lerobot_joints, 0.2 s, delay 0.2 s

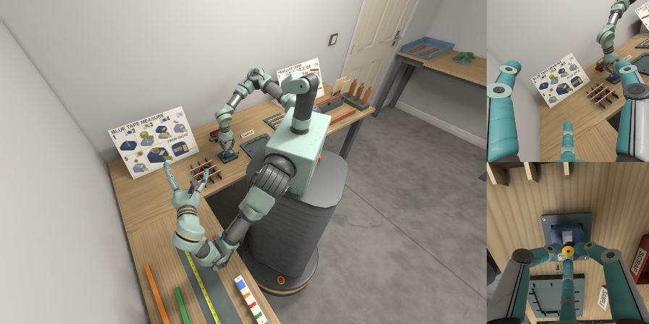R joints 100 30 -121 109 -111 74 -61, 461 -146 66, 0 0 -100, 45 -90 0, 23, tips 0 -19 147, 17 10 146, -16 10 147. L joints 21 32 58 135 -111 122 -136, 340 320 373, 66 -75 -7, -75 -66 3, 142, tips 0 82 147, 71 -41 147, -71 -41 147. Torso joints 423. Base. Camera -97 663 979, 33 -60 -73, -89 -45 -3
{"right_j1.pos": 100.3, "right_j2.pos": 30.3, "right_j3.pos": -121.0, "right_j4.pos": 108.6, "right_j5.pos": -110.5, "right_j6.pos": 73.9, "right_j7.pos": -61.2, "right_grip.pos": 16, "right_thumb_x.pos": 0.0, "right_thumb_y.pos": -19.3, "right_thumb_z.pos": 146.7, "right_index_x.pos": 16.9, "right_index_y.pos": 10.0, "right_index_z.pos": 146.4, "right_middle_x.pos": -16.5, "right_middle_y.pos": 9.6, "right_middle_z.pos": 146.8, "left_j1.pos": 21.1, "left_j2.pos": 32.5, "left_j3.pos": 57.9, "left_j4.pos": 134.9, "left_j5.pos": -110.9, "left_j6.pos": 122.1, "left_j7.pos": -136.2, "left_grip.pos": 100, "left_thumb_x.pos": 0.0, "left_thumb_y.pos": 82.0, "left_thumb_z.pos": 146.6, "left_index_x.pos": 71.1, "left_index_y.pos": -41.1, "left_index_z.pos": 146.5, "left_middle_x.pos": -71.1, "left_middle_y.pos": -41.0, "left_middle_z.pos": 146.5, "t1.pos": 423.1, "forward.pos": 0.0, "left.pos": 0.0, "turn_left.pos": 0.0}

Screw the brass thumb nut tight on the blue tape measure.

{"right_j1.pos": 104.4, "right_j2.pos": 27.8, "right_j3.pos": -127.7, "right_j4.pos": 108.4, "right_j5.pos": -105.1, "right_j6.pos": 66.6, "right_j7.pos": -119.5, "right_grip.pos": 16, "right_thumb_x.pos": 0.0, "right_thumb_y.pos": -19.4, "right_thumb_z.pos": 146.5, "right_index_x.pos": 16.7, "right_index_y.pos": 9.9, "right_index_z.pos": 146.7, "right_middle_x.pos": -16.8, "right_middle_y.pos": 9.7, "right_middle_z.pos": 146.6, "left_j1.pos": 21.1, "left_j2.pos": 32.5, "left_j3.pos": 57.9, "left_j4.pos": 134.9, "left_j5.pos": -110.9, "left_j6.pos": 122.1, "left_j7.pos": -136.1, "left_grip.pos": 100, "left_thumb_x.pos": 0.0, "left_thumb_y.pos": 82.0, "left_thumb_z.pos": 146.6, "left_index_x.pos": 71.1, "left_index_y.pos": -41.1, "left_index_z.pos": 146.5, "left_middle_x.pos": -71.1, "left_middle_y.pos": -41.1, "left_middle_z.pos": 146.5, "t1.pos": 422.6, "forward.pos": 0.0, "left.pos": 0.1, "turn_left.pos": 0.0}
